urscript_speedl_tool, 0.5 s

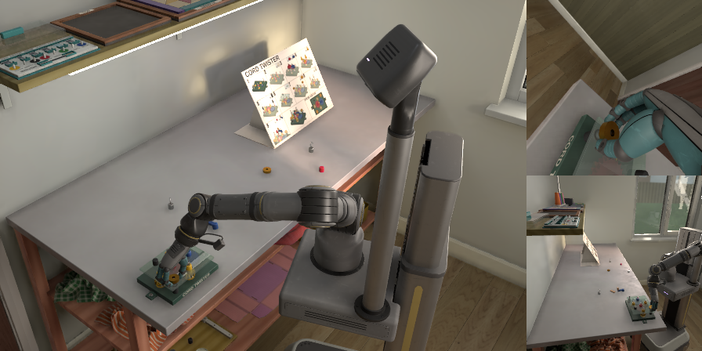R -226 1046 1052, -6 99 13, -77 4 -64, 22, tips 13 22 104, 20 56 105, 5 57 105. Base. Camera 1110, 0 57 82, 100 0 0

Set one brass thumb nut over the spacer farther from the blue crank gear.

speedl(in_tool([0.002, 0.000, 0.004, 0.11, -0.14, 0.22]), a=5)
rq_move(234)
set_thumb([0.000, 0.000, 0.000])
set_index([0.000, 0.000, 0.000])
set_middle([0.000, 0.000, 0.000])
set_base([0.000, 0.000, 0.000])
